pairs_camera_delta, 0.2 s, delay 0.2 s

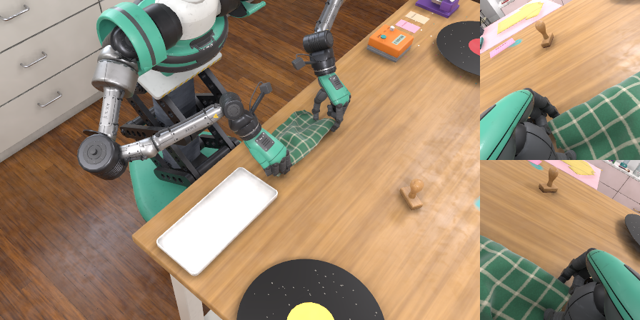R 95 13 1240, 14 50 86, 75 52 -42, 23, tips 15 20 124, 15 72 126, 6 43 74, -10 40 66, -21 39 59. L 239 -108 1343, -17 74 65, -71 -55 43, 28, tips 15 -18 125, 15 -79 126, 6 -43 74, -10 -40 66, -21 -39 60. Base. Camera 1773, 0 -64 -77

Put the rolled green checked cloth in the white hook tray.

R: position x=+0 y=+0 z=+0 rotation rx=+0.0 ry=+0.0 rz=+0.0 grip=-12 thumb thumb_x=+0 thumb_y=+7 thumb_z=+0 index index_x=+1 index_y=-12 index_z=-1 middle middle_x=+0 middle_y=+0 middle_z=+0 little little_x=+0 little_y=+0 little_z=-1 | L: position x=+0 y=+0 z=+2 rotation rx=+0.1 ry=-0.1 rz=+0.1 grip=-10 thumb thumb_x=+0 thumb_y=-6 thumb_z=+0 index index_x=+0 index_y=+8 index_z=+0 middle middle_x=+0 middle_y=+0 middle_z=+0 little little_x=+0 little_y=+1 little_z=+0 | base forward=+0 left=+0 turn_left=+0.0
